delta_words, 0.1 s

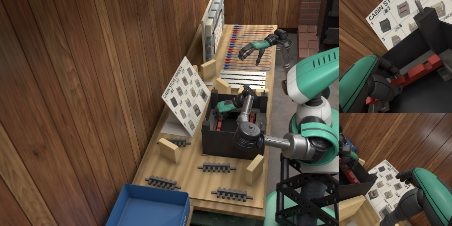R 331 1046 1672, -54 82 -20, -77 -57 -27, 96, tips 15 -12 123, 21 106 124, 4 106 125, -13 107 122, -28 104 102. L 140 1209 1405, -20 98 5, 95 21 -23, 10, tips 15 -35 124, 25 -60 125, 6 -61 125, -11 -43 56, -22 -42 51. Base. Camera 1360, -7 63 77, 99 11 0

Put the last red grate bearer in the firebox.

R right 0t500500500i500500500 L right 1 down 15 close 10t503476490i497513495m499512494r500501500l501500501 B500500500
